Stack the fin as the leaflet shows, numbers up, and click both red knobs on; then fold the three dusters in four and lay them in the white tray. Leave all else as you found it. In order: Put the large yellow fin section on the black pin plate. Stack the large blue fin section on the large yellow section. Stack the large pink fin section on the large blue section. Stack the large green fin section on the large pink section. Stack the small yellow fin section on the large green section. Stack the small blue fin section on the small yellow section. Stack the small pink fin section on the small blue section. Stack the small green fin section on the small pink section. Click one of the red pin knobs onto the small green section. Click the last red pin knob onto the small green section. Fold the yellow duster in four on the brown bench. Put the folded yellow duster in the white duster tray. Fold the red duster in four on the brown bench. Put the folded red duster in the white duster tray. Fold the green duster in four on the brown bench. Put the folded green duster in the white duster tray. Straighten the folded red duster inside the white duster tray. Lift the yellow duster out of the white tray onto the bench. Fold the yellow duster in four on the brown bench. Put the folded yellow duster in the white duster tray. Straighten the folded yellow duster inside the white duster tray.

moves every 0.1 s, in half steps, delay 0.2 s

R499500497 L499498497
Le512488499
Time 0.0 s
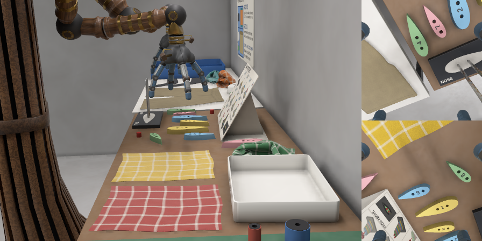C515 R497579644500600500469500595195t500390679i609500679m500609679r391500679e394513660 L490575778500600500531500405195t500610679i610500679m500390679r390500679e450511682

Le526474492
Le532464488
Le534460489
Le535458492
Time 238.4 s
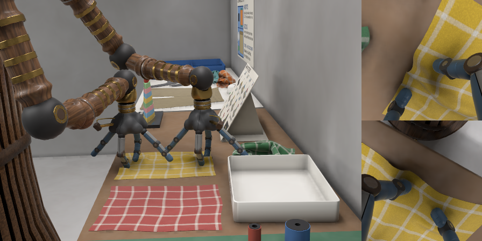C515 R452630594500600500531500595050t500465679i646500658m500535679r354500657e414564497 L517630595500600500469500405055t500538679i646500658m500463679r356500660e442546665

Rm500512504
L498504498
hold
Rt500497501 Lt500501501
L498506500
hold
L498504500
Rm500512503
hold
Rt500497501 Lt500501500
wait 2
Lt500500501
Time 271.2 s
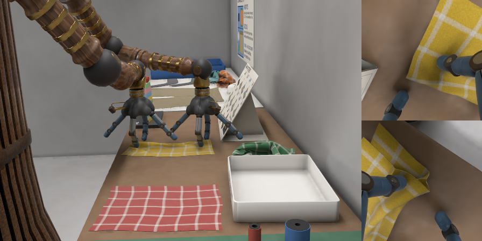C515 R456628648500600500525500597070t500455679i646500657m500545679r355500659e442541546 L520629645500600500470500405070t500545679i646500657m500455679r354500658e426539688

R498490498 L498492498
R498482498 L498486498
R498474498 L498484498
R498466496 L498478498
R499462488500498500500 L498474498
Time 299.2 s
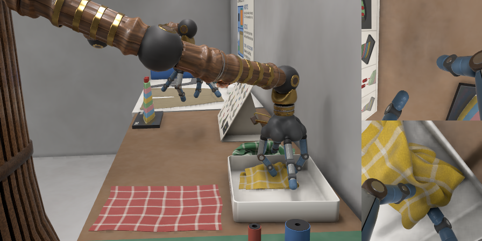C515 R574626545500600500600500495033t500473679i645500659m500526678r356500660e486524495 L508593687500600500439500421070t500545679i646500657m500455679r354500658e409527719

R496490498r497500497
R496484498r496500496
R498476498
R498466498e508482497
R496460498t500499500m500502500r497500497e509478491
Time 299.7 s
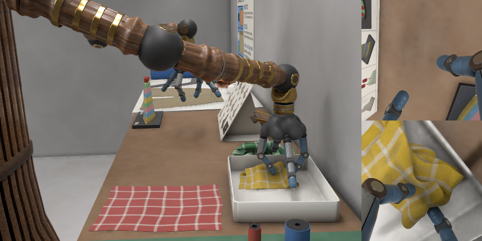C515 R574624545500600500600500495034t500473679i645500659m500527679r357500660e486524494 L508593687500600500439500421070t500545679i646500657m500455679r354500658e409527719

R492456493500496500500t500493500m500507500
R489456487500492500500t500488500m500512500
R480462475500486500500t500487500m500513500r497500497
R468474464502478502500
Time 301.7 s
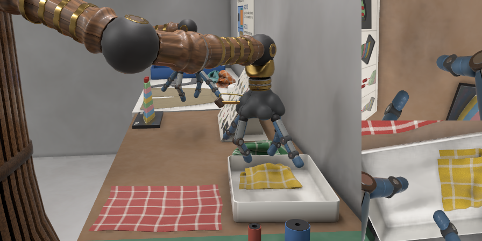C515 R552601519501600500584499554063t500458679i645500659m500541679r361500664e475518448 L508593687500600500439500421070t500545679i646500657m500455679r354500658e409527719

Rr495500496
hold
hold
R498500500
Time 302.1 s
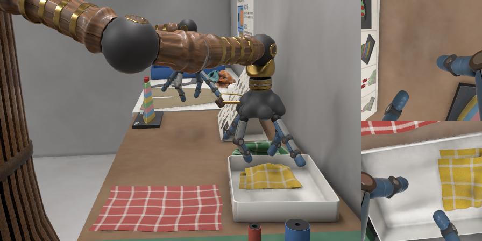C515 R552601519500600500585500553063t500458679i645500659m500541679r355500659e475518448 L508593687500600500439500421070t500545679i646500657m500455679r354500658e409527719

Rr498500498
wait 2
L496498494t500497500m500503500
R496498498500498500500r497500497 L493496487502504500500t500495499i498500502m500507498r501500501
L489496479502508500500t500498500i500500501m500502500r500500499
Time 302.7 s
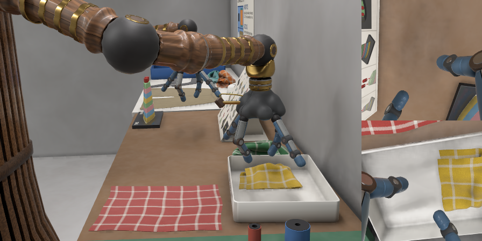C515 R552601519500600500585500553063t500458679i645500659m500541679r356500660e475518448 L508593687500600500439500421070t500545679i646500657m500455679r354500658e409527719

R494500496500496500500 L486496473500512500500t500496499i499500501m500506499r501500500
R492500495 L480498463500516500500t500501501i500500499m500499501r499500499
R492500497502496500500 L477498452500520500500t500501500
R492500497502492500500 L472496444500524500500i504500497e504498500
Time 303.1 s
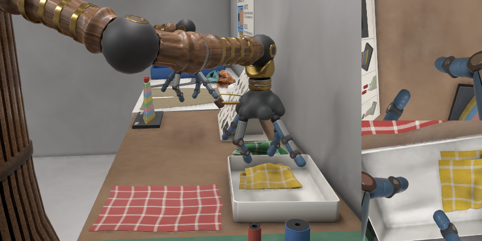C515 R551602518500600500583500555063t500458679i645500659m500541679r356500660e475518448 L506593682500600501433500426060t500540678i645500659m500460678r355500658e408527719

R490502495500492500500 L468496438500528500500i505500496e506496500
R488502495500492500500 L465496429500532500500e510498499
R488502495500490500500 L463496425498534500500i501500499e514500497
R488500495500490500500 L463496423498534502500
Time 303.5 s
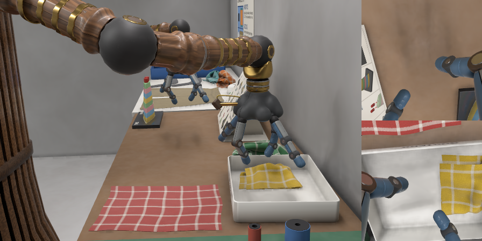C515 R550602518500600500580500560063t500458679i645500659m500541679r356500660e474518447 L500592669500600501420501441063t500542679i646500658m500459679r354500657e408527719

R486502495500488500500 L463496423500534502500
R484504495500486500500 L463496423500534500500
R482504495500486500500 L463496423498534500500
R482502495500486500500 L463496423498532502500e539498493
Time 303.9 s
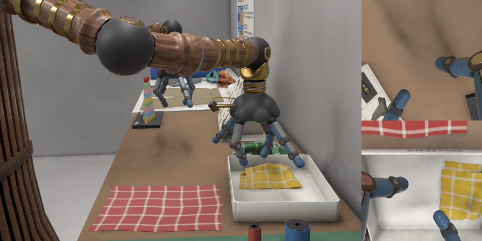C515 R547603517500600500574500567063t500458679i645500659m500541679r356500660e473519445 L492592652501600501407501464063t500542678i646500658m500459679r354500657e411527719

R482502495500484500500 L463496423500532502500
R482504493500482500500 L465498425500534500500
R480504493500482500500 L465502425500534498500
R478504493500484500500e497496492 L469504428502534498500
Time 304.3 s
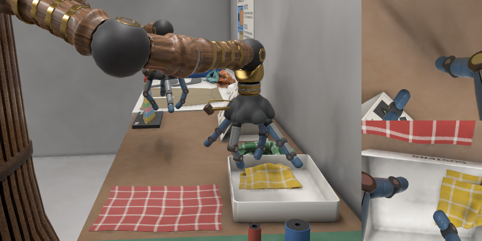C515 R544604517500600500566500575063t500458679i645500659m500541679r356500660e471519442 L484591636501600501401501490063t500542678i646500658m500459679r354500657e418527717

R480504495500484500500e497494492 L471506430502534498500
R482504495500482500500 L473508430502532496500
R480506495500482502500 L473508430502532496500
R478504495500484502500 L471508430502534496500
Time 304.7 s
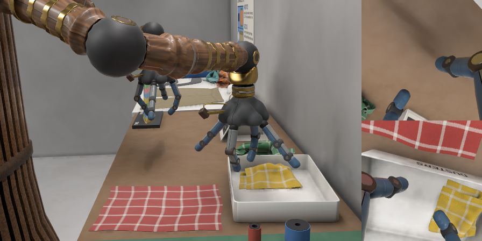C515 R540605515500600500555500584063t500458679i645500659m500541679r356500660e470518440 L477593620503600502401503516063t500542678i646500658m500459679r354500657e429528713

R480504493502484500500 L471508430502534494500
R480504493502482500500 L471508430502534494500
R478504495500482500500 L471508430502534496500
R480504495500484500500 L471508430502532496500e568508442
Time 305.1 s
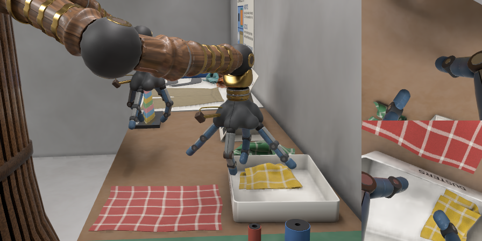C515 R536606514500600501543500590063t500458679i645500659m500541679r356500660e468519437 L471595604508600503409506542063t500542678i646500658m500459679r354500657e442531705

R482504495500484500500 L473508432502532496500
R480504495500482500500 L473508432502534496500
R480504495500482500500 L471508432502534496500
R480502497500484500500 L471508432502534496500
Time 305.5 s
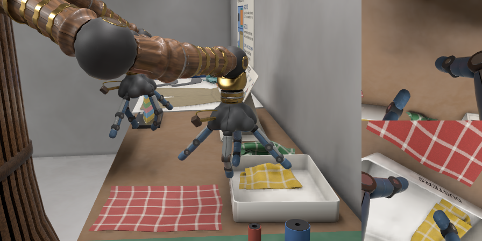C515 R532608513500600500530500595063t500458679i645500659m500541679r356500660e466518435 L466597589512599503423507564063t500542678i646500658m500459679r354500657e457533692

R480502497500484500500e500490494 L471510432502532496500
R480504495500482500500e500490494 L473510432502532494500
R480506495500482500500 L473508432502534494500
R478508497500484500500 L471508432502534496500
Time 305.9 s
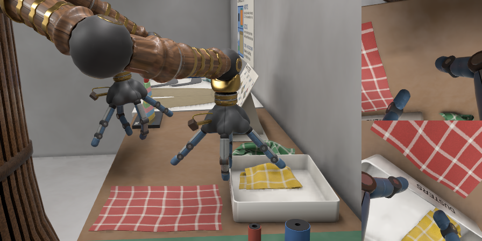C515 R528609512500600500517500599063t500458679i645500659m500541679r356500660e464517432 L460599573516599502443507582063t500542678i646500658m500459679r354500657e469536675

R476512496500486500500 L471508432502532496500
R474518498500486500500 L473510432502532496500e534500416
R476522498500488500500 L473512432502532496500e530496416
R478524499500490500500 L477520430502528496500e520504415
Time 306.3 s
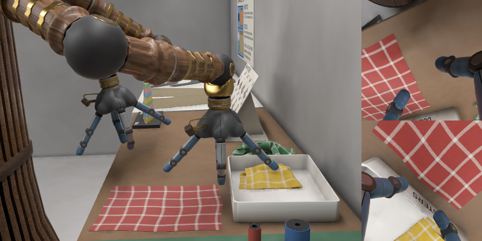C515 R523612511500600500505500600063t500458679i645500659m500541679r356500660e462517430 L454601558519598501466506594063t500542678i646500658m500459679r354500657e478539655

R480526499500492500500 L479528428502522494500e512512415
R482528501 L481532425502518494500e504514414
R486526501500498500500 L481534425502516496500e500512418
R492524501500498500500 L481536425502516496500e497510420
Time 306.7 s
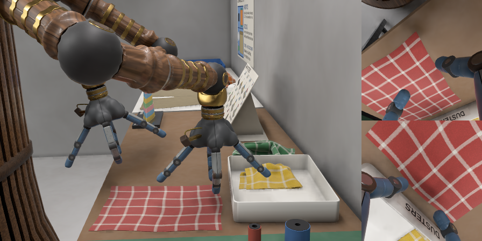C515 R519618510500600500497500600063t500458679i645500659m500541679r356500660e460520429 L449607541523597500486504599063t500542678i646500658m500459679r354500657e483540635

R494522502498498500500 L483536427500516496500e493508423
R496520502 L484536433500516496500
R498518502500500500500 L486536441500514496500
R500516502 L491536459500508496500
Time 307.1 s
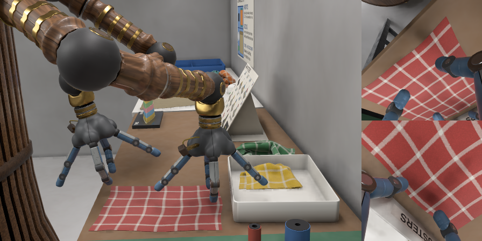C515 R517624510500600500496500600063t500458679i645500659m500541679r356500660e459522430 L445615524526597500498501600063t500542678i646500658m500459679r354500657e482543614

R498512504 L493538478498504498500
R498510504 L497536492
R498508502 L498530502498502500500
R498504502 L500520504
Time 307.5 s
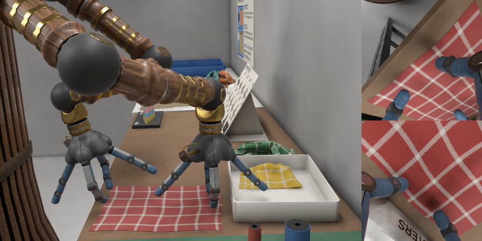C515 R517627511499600500496500600063t500458679i645500659m500541679r356500660e459524431 L444624516528596500504499600063t500542678i646500658m500459679r354500657e478545604

L500512502
R498500500
L498500502
hold
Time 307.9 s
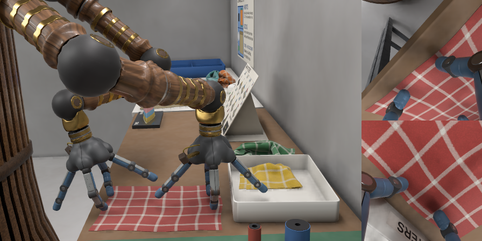C515 R517628511499600500496500600063t500458679i645500659m500541679r356500660e459525431 L444628516528596499505500600063t500542678i646500658m500459679r354500657e477547604

hold
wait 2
R500498506 L498500504
L498500506e506494502
hold
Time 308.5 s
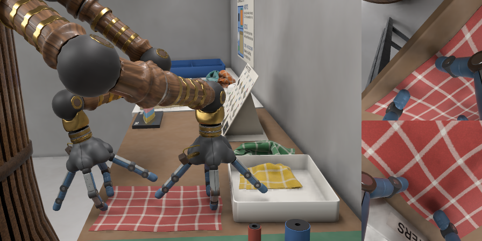C515 R517629510500600500496500600063t500458679i645500659m500541679r356500660e458525431 L444628516528596499505500600063t500542678i646500658m500459679r354500657e477547605

hold
hold
R498498502500502500500 L500500500
R500498500500504500500 L502500500500502500500
R502500500500508500500 L502502500502506500500
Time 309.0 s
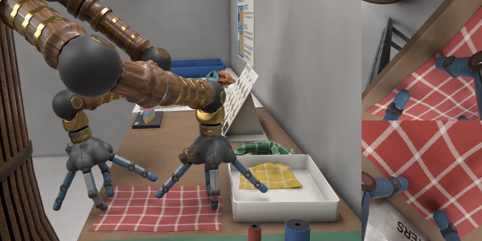C515 R517629511499600500496500600063t500458679i645500659m500541679r356500660e459525431 L444629516528596499505500600063t500542678i646500658m500459679r354500657e478546605

R502504500500510498500 L502504498502506500500
R500506500 L502504498502504500500
R498504500498502500500 L500506500
R498502502 L498506502500502500500
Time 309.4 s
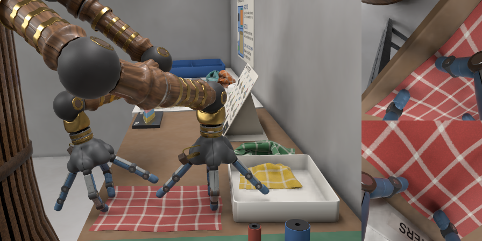C515 R518629511500600500501500600063t500458679i645500659m500541679r356500660e458526431 L444629516528596499508499600063t500542678i646500658m500459679r354500657e478545604

R498502502
hold
hold
Rm500501501
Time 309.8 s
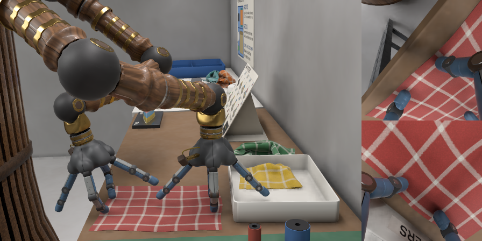C515 R518630510500600500502500600063t500458679i645500659m500541678r356500660e458527432 L444630515527596499509499600063t500542678i646500658m499459678r354500657e478545604

Lm502499501
hold
Lm502498501
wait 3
R500502502 L500504502m503498501
Rm501501501
Lm503497501
L498504504
Rm500502501
Lm503497502
hold
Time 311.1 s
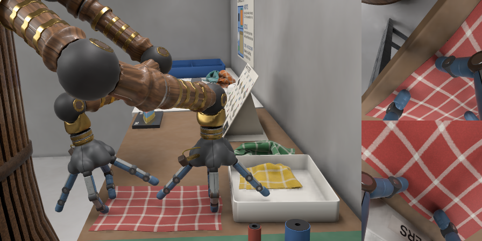C515 R518630511500600500502500600063t500458679i645500659m501541679r356500660e458527432 L445630515527596498509499600063t500542678i646500658m499459678r354500657e478545604

Rm499502501
Lm503496502
Rt500503500m499498501r498500498 Lt500498500m502500501
Rt500505500m499496500 Lt500496500m501504500
Rm500495500
Rt500505500m500495500 Lt500496500m501504500
Rt500505500m500495500 Lt500496500m501504500
Rt500505500m500496500 Lt500496500
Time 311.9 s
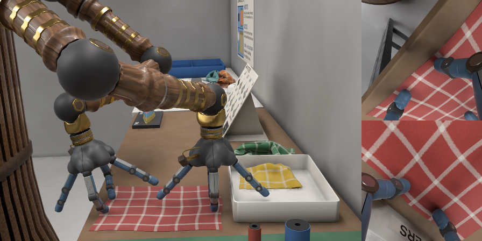C515 R518630511500600500502500600056t500463679i645500659m500538679r357500661e458527432 L444630515527596498509500600058t500538678i646500658m499461678r354500657e478545604

Rt500505500m500496500 Lt500496500m501504500
Rt500505500m500496501 Lt500496501
Rt500505500m500496501 Lt500496501m501503501
Rt500505500m500496501 Lt500495500m501503501
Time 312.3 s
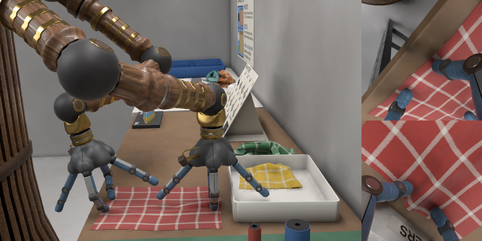C515 R518630510500600500502500600045t500468679i645500659m500533678r358500661e458527432 L444630515527596498509499600050t500534679i646500658m499464678r354500657e478545604

Rt500505500m500495500 Lt500494499m501504500
Rt500505500m499495500 Lt500494499m501505500
Rt500505500m499495500 Lt500495500
Rt500505500m499496500 Lt500496500m501504500
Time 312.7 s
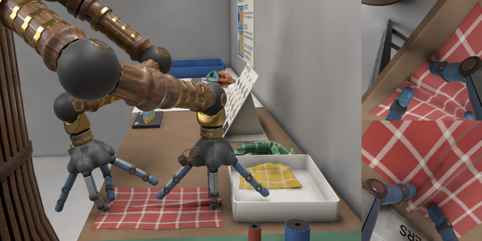C515 R518630511500600500502500600033t500475679i645500659m501527679r358500661e458527432 L444630515527596499509499600041t500529679i646500658m499468679r354500657e478545604

Rt500505500m500496501 Lt500496500m501504500
Rt500505500m500496501 Lt500495500m501504501
Rt500505500m500496501 Lt500495500m501504501
Rt500505500m499495500 Lt500495500m501504500
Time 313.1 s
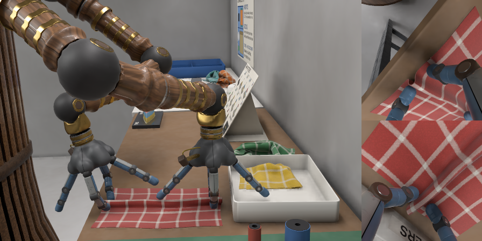C515 R518630510500600500502500600021t500481679i645500659m500521678r358500661e458527432 L445630516528596499509498600031t500524679i646500658m499473678r354500657e478545604

Rt500505500m499495500 Lt500495500m501505500
Rt500505500m499495500 Lt500495500m501505500
Rt500505500m499496501 Lt500495500
Rt500505500m500496501 Lt500495500m501504500
